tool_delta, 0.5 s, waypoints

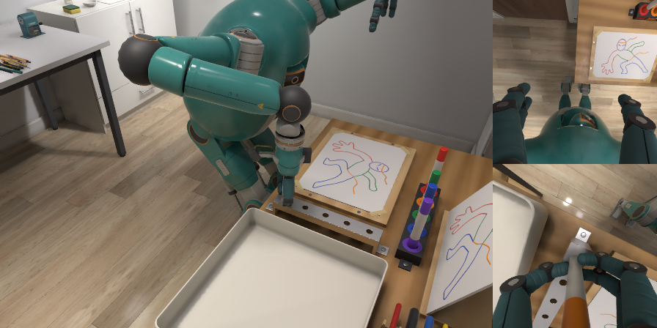R 83 574 634, 0 100 0, 4 0 100, 8, tips 0 -14 129, 12 11 131, -12 10 130. L 353 297 1029, 0 100 0, -51 0 -86, 126, tips 0 75 145, 12 -74 147, -12 -74 147. Base. Camera 1424, -1 60 80, 100 1 0

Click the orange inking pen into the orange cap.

R500501461500500500492t500506498i500493497m500495498 L500500500 B500500500
